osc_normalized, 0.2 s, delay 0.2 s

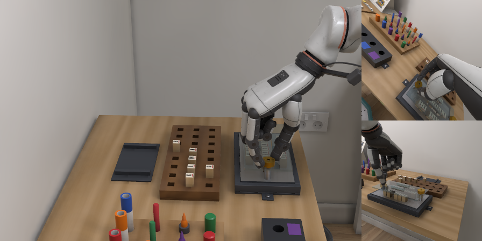R 343 -294 78, 1 -1 -100, 99 -10 2, 7, tips 11 47 177, 30 87 179, 9 63 102, -14 58 92, -30 57 82. Base. Camera 781 586 642, -25 -86 -44, -96 28 -2

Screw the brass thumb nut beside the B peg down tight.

[0.000, 0.000, 0.000, 0.000, 0.000, 0.000, 0.91, -0.004, -0.054, 0.009, -0.007, 0.052, 0.012, 0.000, 0.000, 0.000, 0.000, 0.000, 0.000, 0.000, 0.000, 0.000, 0.000, 0.000, 0.000]
